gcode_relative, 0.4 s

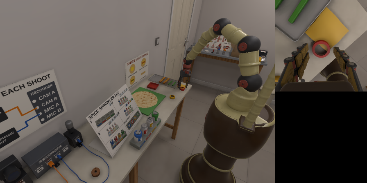R 510 -287 900, 0 0 -100, -71 -71 0, 67. Base. Camera 162 1075 1695, 46 -70 -55, -83 -56 1

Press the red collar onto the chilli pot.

G91 G1 X-0.1 Y-0.2 Z-16.0 A-0.3 B-0.3 C-7.5 S27.5
